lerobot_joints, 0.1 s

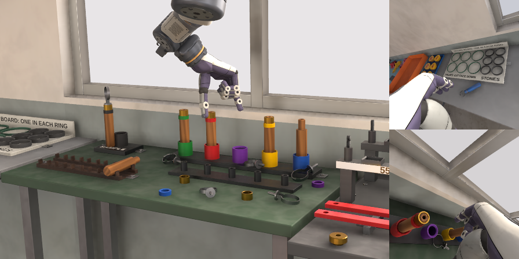R joints 18 70 -33 81 30 -79 80, 440 -662 948, -21 -11 -97, 32 -95 4, 60, tips 15 -6 124, 15 95 126, 6 44 74, -10 40 66, -21 39 60. L joints 56 4 -45 93 17 -103 46, 609 -5 1147, 0 0 -100, -100 0 0, 96, tips 15 12 123, 21 -106 124, 4 -106 125, -13 -107 122, -28 -104 102. Torso joints 843. Base. Camera -955 -277 1220, 95 -21 -22, -23 -97 -3
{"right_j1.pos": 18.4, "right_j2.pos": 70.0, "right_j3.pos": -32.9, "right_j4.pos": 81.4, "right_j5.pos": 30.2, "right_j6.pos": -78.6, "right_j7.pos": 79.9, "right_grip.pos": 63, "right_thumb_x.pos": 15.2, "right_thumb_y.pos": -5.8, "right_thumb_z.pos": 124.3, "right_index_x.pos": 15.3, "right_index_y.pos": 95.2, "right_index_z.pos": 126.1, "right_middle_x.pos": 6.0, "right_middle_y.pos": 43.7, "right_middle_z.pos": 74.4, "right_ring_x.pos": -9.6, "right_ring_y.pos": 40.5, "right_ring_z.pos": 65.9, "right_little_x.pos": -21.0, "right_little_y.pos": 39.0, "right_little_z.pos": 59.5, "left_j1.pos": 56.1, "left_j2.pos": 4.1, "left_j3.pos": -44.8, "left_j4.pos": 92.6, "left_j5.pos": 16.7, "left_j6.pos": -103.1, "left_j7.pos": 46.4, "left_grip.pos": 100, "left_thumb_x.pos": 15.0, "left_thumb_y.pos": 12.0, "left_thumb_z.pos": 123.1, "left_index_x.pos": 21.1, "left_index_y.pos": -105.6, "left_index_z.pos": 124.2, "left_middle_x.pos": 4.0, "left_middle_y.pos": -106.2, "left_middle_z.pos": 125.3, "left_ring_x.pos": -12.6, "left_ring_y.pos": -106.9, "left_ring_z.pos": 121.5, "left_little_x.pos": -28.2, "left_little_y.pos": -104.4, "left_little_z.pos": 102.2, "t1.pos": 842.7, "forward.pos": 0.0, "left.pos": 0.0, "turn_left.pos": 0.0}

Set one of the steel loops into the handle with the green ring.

{"right_j1.pos": 18.8, "right_j2.pos": 68.6, "right_j3.pos": -34.2, "right_j4.pos": 79.0, "right_j5.pos": 28.6, "right_j6.pos": -77.9, "right_j7.pos": 77.9, "right_grip.pos": 47, "right_thumb_x.pos": 15.2, "right_thumb_y.pos": 6.8, "right_thumb_z.pos": 124.6, "right_index_x.pos": 15.3, "right_index_y.pos": 85.0, "right_index_z.pos": 125.7, "right_middle_x.pos": 5.8, "right_middle_y.pos": 43.9, "right_middle_z.pos": 74.4, "right_ring_x.pos": -9.6, "right_ring_y.pos": 40.6, "right_ring_z.pos": 65.4, "right_little_x.pos": -21.1, "right_little_y.pos": 39.4, "right_little_z.pos": 59.0, "left_j1.pos": 56.2, "left_j2.pos": 4.1, "left_j3.pos": -44.8, "left_j4.pos": 92.5, "left_j5.pos": 16.7, "left_j6.pos": -103.1, "left_j7.pos": 46.4, "left_grip.pos": 100, "left_thumb_x.pos": 15.0, "left_thumb_y.pos": 12.0, "left_thumb_z.pos": 123.1, "left_index_x.pos": 21.1, "left_index_y.pos": -105.6, "left_index_z.pos": 124.2, "left_middle_x.pos": 4.0, "left_middle_y.pos": -106.2, "left_middle_z.pos": 125.3, "left_ring_x.pos": -12.6, "left_ring_y.pos": -106.9, "left_ring_z.pos": 121.5, "left_little_x.pos": -28.2, "left_little_y.pos": -104.4, "left_little_z.pos": 102.2, "t1.pos": 842.6, "forward.pos": 0.0, "left.pos": 0.0, "turn_left.pos": 0.0}
